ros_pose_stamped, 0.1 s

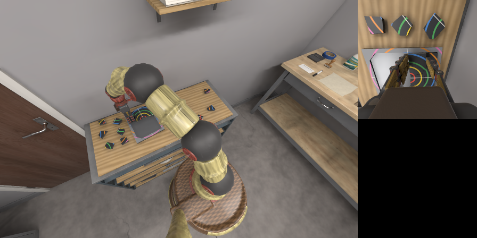R 633 261 70, 0 1 -100, 99 11 0, 52. Base. Camera 40 166 869, 46 -23 -86, -44 -90 1
pose: {position: {x: 0.6330, y: 0.2611, z: 0.0700}, orientation: {x: -0.666, y: -0.746, z: -0.003, w: 0.002}}
gripper: {position: 0.0522}
base: {forward: 0.0000, left: 0.0000, turn_left: 0.000}

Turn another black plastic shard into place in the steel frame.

pose: {position: {x: 0.6328, y: 0.2593, z: 0.0702}, orientation: {x: -0.666, y: -0.746, z: -0.003, w: 0.002}}
gripper: {position: 0.0465}
base: {forward: 0.0000, left: -0.0001, turn_left: 0.000}
